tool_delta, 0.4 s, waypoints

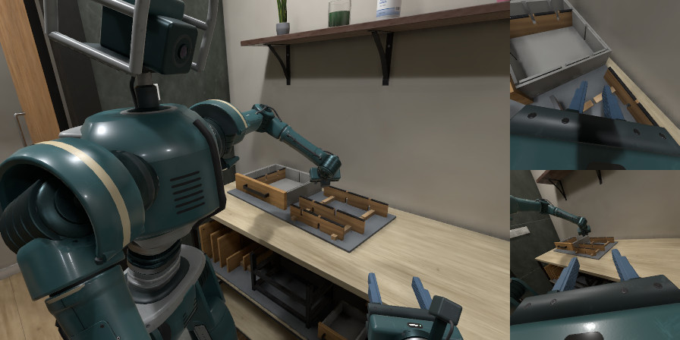R 222 363 400, 21 -1 98, 98 0 -21, 60. L 252 462 1119, 3 60 80, 100 0 -3, 28. Base. Camera 1411, -2 34 94, 100 5 0

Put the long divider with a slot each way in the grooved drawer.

R500500500 L460510448543501468500 B500500500
